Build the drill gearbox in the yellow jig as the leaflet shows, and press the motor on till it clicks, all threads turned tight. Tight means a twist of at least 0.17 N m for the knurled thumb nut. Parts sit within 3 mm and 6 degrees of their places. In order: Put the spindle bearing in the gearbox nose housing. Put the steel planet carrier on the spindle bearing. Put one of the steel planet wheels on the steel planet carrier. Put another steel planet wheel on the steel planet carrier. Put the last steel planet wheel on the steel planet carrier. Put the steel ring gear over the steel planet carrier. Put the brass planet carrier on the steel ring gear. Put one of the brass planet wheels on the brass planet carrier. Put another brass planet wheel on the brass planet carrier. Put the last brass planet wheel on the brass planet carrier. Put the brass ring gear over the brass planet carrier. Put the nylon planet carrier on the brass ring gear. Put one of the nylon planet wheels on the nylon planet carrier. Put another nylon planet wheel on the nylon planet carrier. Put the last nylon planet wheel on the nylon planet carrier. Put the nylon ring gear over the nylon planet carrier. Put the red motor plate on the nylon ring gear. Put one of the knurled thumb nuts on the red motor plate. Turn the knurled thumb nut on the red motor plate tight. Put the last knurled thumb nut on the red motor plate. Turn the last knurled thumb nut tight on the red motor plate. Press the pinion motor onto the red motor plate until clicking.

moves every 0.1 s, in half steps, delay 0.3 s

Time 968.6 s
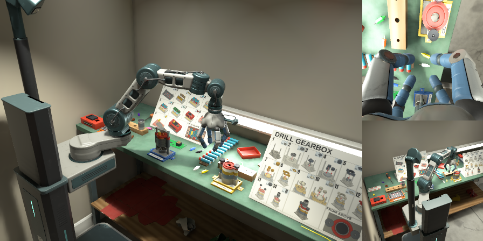C525 R534663535500600500402500478050t500466658i534500657m500534658r466500658e466591551

R434492593500472502500e435472545
R434494593500470502500
R434496593500470502500
R430498593500470502500
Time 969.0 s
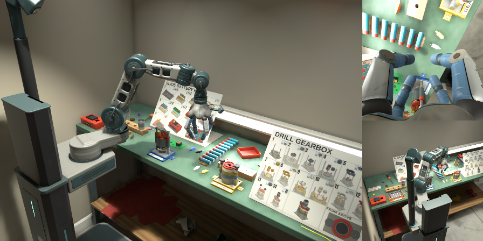C525 R520661556501600500409501458050t500466658i534500657m500534658r466500658e451584564

R428500591500470500500
R426504589500470500500
R426506589500470502500
R424508586502470502500
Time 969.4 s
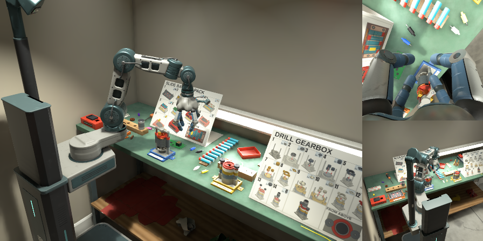C525 R506660575500600500421500439050t500465658i535500657m500534658r466500658e437580573

R423510584502472502500
R419512582500472500500
R419514582500472500500
R417516580500472502500
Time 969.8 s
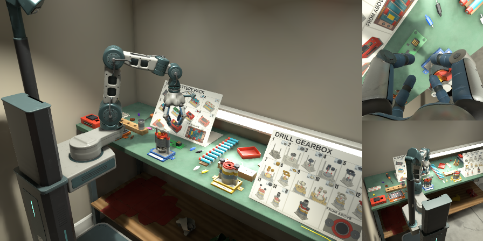C525 R490662593500600500436500423050t500466658i535500657m500534658r466500658e423578579

R419518578500472502500
R417518578500472500500
R416518575502472500500
R418518572502474500500
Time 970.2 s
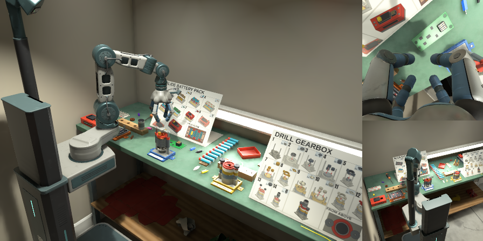C525 R472665610500600499453500412050t500466658i535500657m500534658r466500658e411577582

R424518568502476502500
R435514559500478502500
R447512549500482500500
R460508538502488500500
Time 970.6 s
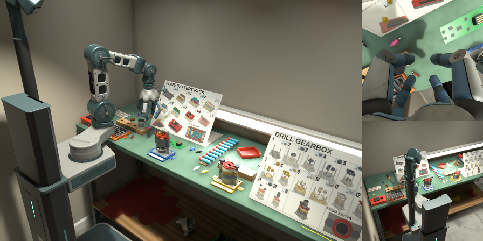C525 R455669626501600500471500404050t500465658i535500657m500534658r466500658e403577584

R471506527502490500500
R487504513
R496502504
hold
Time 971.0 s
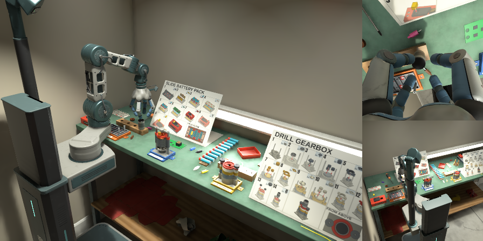C525 R445671636500600500482500402050t500465658i535500657m500534658r466500658e399577587

hold
R500518500
R500536498
R500546500
R500542500
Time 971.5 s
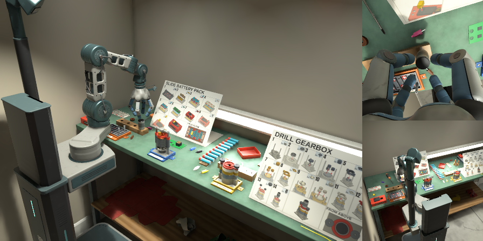C525 R443672637500600500484500401050t500465658i535500657m500534658r466500658e399577588

R498534500
R498526498
R500516498
R502508500
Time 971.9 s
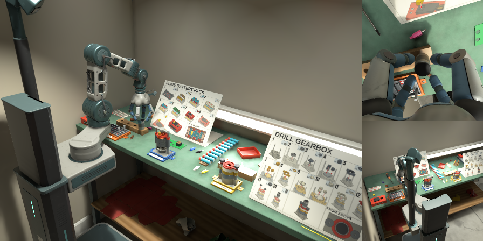C525 R443680637500600500484500401050t500465658i535500657m500534658r466500658e402578591

R502504500
hold
hold
hold
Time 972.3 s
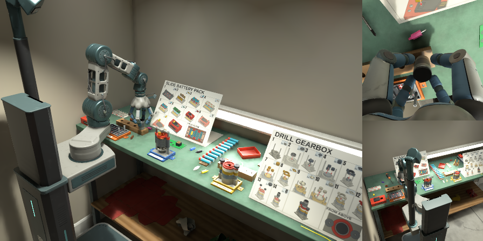C525 R443684636500600500484500401050t500465658i535500657m500534658r466500658e403578592

Rt500506500i495500500m500495500r506500500
hold
Rt500506500i495500500m500495500r506500500
Rt500506500i495500500m500495500r506500500
Rt500506500i495500500m500495500r503500500
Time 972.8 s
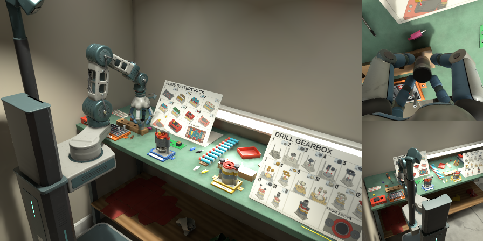C525 R443684636500600500484500401048t500467658i534500657m500534658r467500658e403578592

Rt500506500i495500500m500495500r500500499
R500500500t500500499i495500500m500500499
Rt500503499i499500500m500498499r502500499
Rt500512495i487500494m500484493r517500494
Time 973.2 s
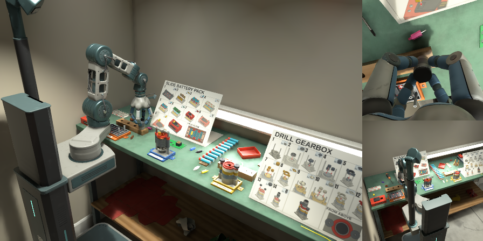C525 R443684636500600500484500401035t500474658i527500657m500528658r472500658e403578592

Rt500519491i477500487m500473487r527500487
R500496500t500519490i474500486m500471485r528500486
R500490500
R500484500i475500486m500471485r528500486
R500478500t500519490i474500485m500470484r528500485
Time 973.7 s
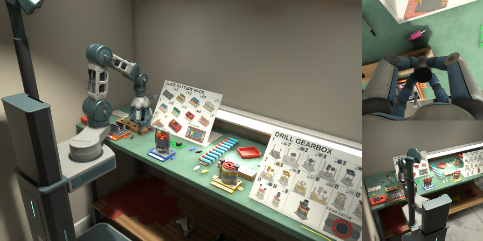C525 R443684637500600500484500401032t500476658i524500657m500527658r474500657e403578592

R500472500r529500485
R500468500t500522489i470500482m500466481r532500482
R500466500t500524487i467500480m500463478r535500479
R500464500i466500479m500463477r536500479
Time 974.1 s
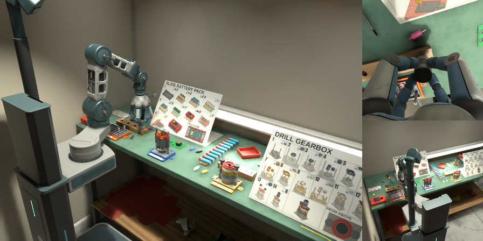C525 R443681637500600500484500401030t500477657i524500657m500526657r474500657e402578591

R500464498
R500462500
R500470500
hold
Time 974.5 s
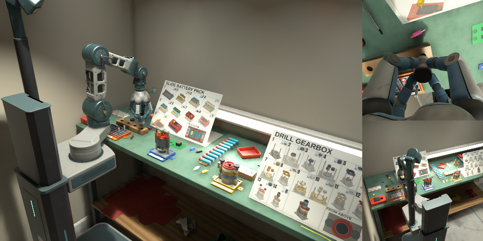C525 R443676637500600500484501401030t500477657i523500657m500526657r474500657e399577588

hold
hold
R515496488
R531492473
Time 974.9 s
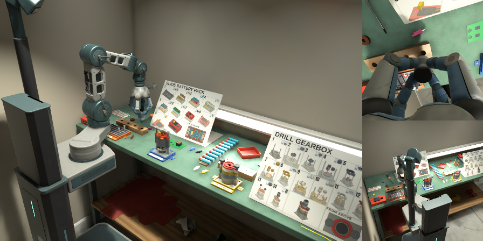C525 R443669637500600500484501401030t500477657i523500657m500526657r474500657e398577587

R547490457
R558488446
R571488435
R580486428
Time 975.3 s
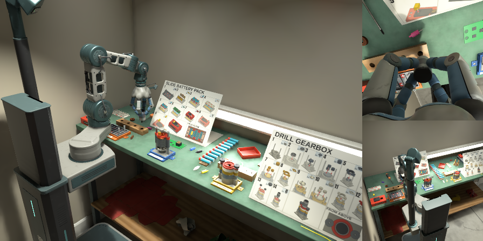C525 R446668634500600500484500401030t500477657i523500657m500526657r474500657e399577586

R583488422
R581488420
R579488418
R577488418
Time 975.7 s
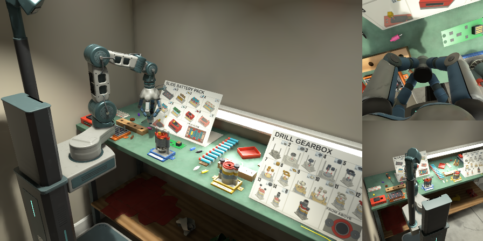C525 R458667623500600501484501401030t500477657i523500657m500526657r474500657e404577583

R575488416498498500500
R574488413
R572486413
R570484411
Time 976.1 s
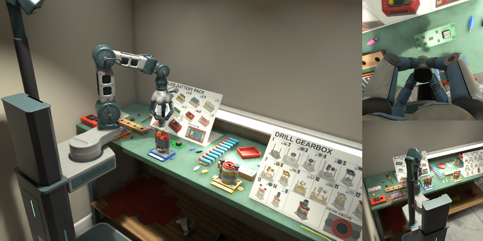C525 R477664604500600501484501401030t500477657i523500657m500526657r474500657e412577580

R566482408
R564482408
R564482408
R562480408
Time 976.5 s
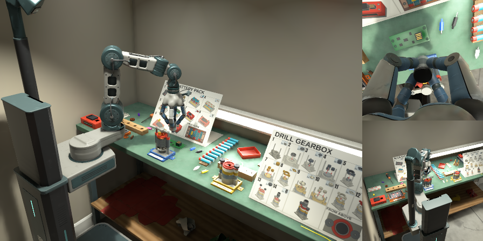C525 R492661586500600500485500401030t500477657i523500657m500526657r474500657e423577576

R562480406
R562480406
R564482408
R566482410
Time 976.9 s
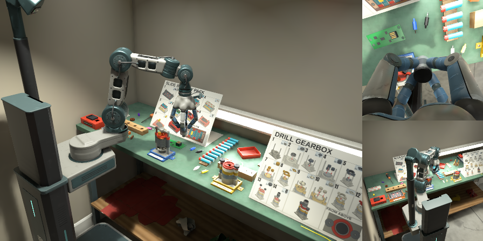C525 R506657567500600500485500401030t500477657i523500657m500526657r474500657e435578569

R568486411500502500500
R572490411i466501478m499462476r536501478
R576496414i466501478m499462476r536501478
R577500418i466501478m499462476r536501478
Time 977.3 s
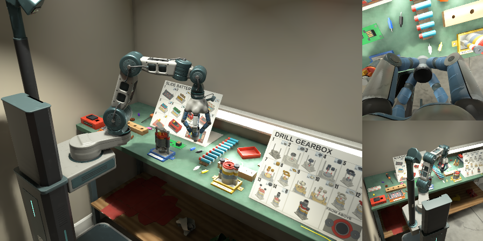C525 R519654547500600500485500401030t500477657i523500657m500526657r474500657e449581559

R577504424i466501478m499462476r536501478
R574508431i466501478m499462476r536501478
R566510443i466501478m499462476r536501478
R557510454i466501478m499462476r536501478
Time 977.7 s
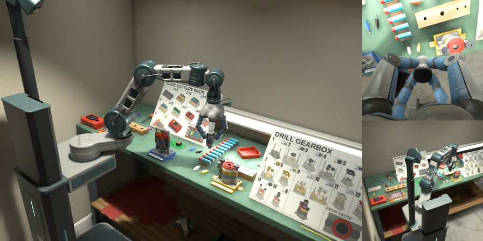C525 R535653529499600500484500401030t500477657i523500657m500526657r474500657e466589546

R544508466i466501478m499462476r536501478
R531506477i466501478m499462476r536501478
R517508490i466501478m499462476r536501478
R506510497i466501478m499462476r536501478
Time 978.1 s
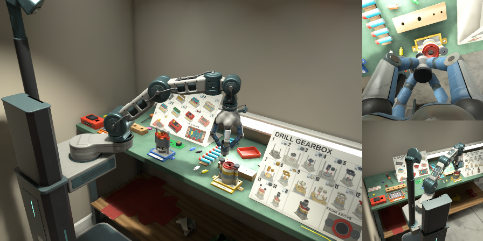C525 R549655517499600500484500401030t500477657i523500657m500526657r474500657e481602534

R500512500i466501478m499462476r536501478
R498514500i466501478m499462476r536501478
R500508500500500498500i466501478m499462476r536501478e497498512
Ri466501478m499462476r536501478
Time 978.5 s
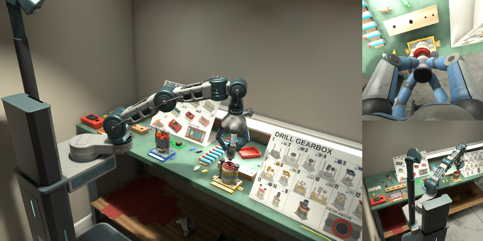C525 R553657514499600500484500401030t500477657i523500657m500526657r474500657e485609530

R500498502i466501478m499462476r536501478
Ri466501478m499462476r536502478
Ri466502478m499462476r535502478
R498502500i466502478m499462476r535502478
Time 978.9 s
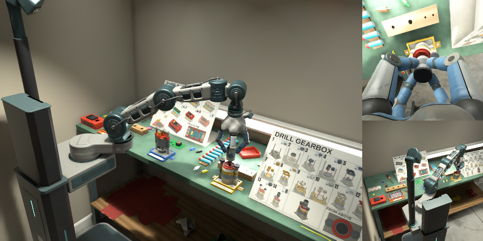C525 R553659514500600500484500401030t500477657i523500657m500526657r474500657e485608532

R498508500i466502478m499462476r536502479
R498514500i466502478m499462476r536502479
R498516502i466502478m499462476r536502479
R498516502i466502478m499462476r536502479
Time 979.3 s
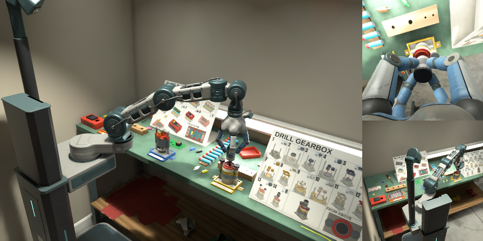C525 R553660514500600500484500401030t500477657i523500657m500526657r474500657e485608532

R498516500t500523488i466502478m499462476r536502479e497490494
R500516500i466502478m499462476r536502479e495490489
R500514498i466502478m499462476r536502479
R500510502i466502478m499462476r536502479
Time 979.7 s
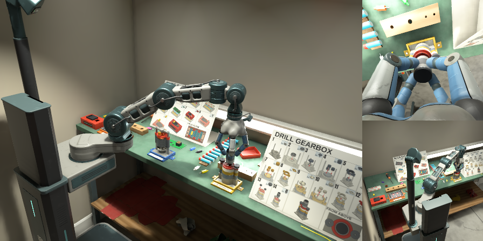C525 R553663514500600500484500401030t500477657i523500657m500526657r474500657e484608534

Ri466502478m499462476r536502478
R500508500i466502478m499463476r536502478
Ri466502479m499463477r536502479
Ri466502479m499463477r536502479
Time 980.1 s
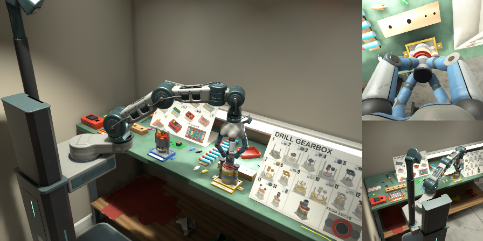C525 R553665514501600500484500401030t500477657i523500656m500526657r474500657e483606532

Ri466502479m499463477r536502479
R500502500i466502479m498463477r536502479
R500498500i466502479m498463477r536502479
R500496502i466502478m498462476r536502478
R500494502i466502478m498462477r536502479
Ri466502478m498462477r536502479
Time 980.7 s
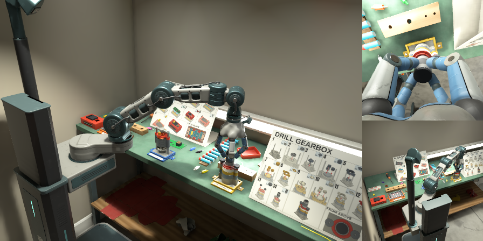C525 R553665514501600500484500401030t500477657i523500657m500526657r474500657e483606532

Ri466502478m498462476r536502478
Ri466502478m498462476r536502478
Ri466502478m498462476r536502478
Ri466502478m498462476r536502478
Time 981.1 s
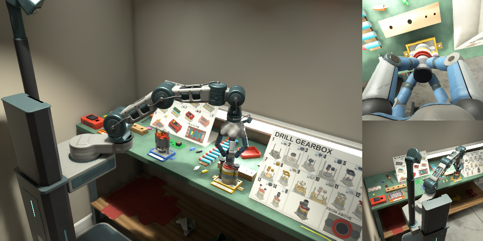C525 R553665514500600500484500401030t500477657i523500657m500526657r474500657e483606532

Ri466502478m498462476r536502478
Ri466502478m498462476r536502478
R498500502i466502478m498462476r536502478
R498502502i466502478m498462476r536502478
R500504502i466502478m498462476r536502478
R500506500i466502478m498462476r536502478
Ri466502478m498462476r536502478
R500502500i466502478m498462476r536502478
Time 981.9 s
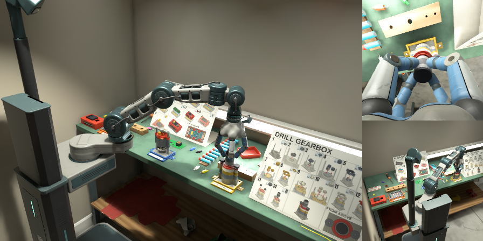C525 R553665514500600500484500401030t500477657i523500657m500526657r474500657e483606532

Ri466502478m498462476r536502478
R500500502i466502478m498462476r536502478
Ri466502478m498462476r536502478
Ri466502478m498462476r536502478
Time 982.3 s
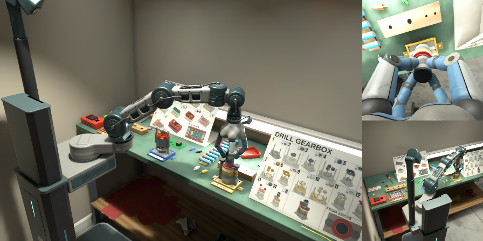C525 R553666514500600500484500401030t500477657i523500657m500526657r474500657e483606532

Ri466502478m498462476r536502478
R500500500t500527485i461502473m498457471r541502473
R500502500t500531481i456502466m498452463r546502466
R500506500i455502465m498451462r547502465
R500510500t500532480i455502464m498451461r547502464
R500514500i455502464m498451461r547502464
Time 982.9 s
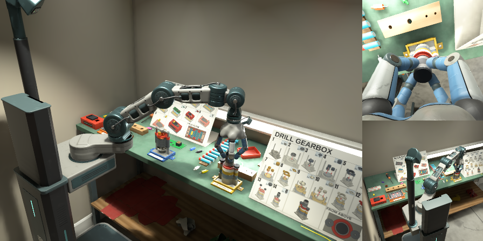C525 R553667514500600500484500401030t500477657i523500656m500526657r474500657e483606532

R500520500i455502464m498451461r547502464
R500524500i455502464m498452462r547502464
R500526500t500533478i455500465m500452464
R500528500
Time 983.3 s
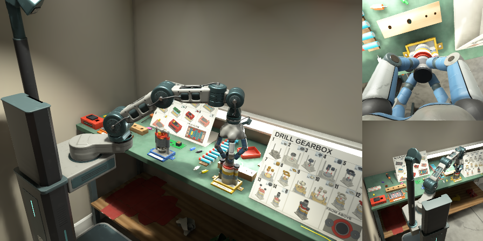C525 R553667514501600500484500401029t500477657i523500656m500526657r475500657e483606533

hold
R500524500
R500516500
R500504500
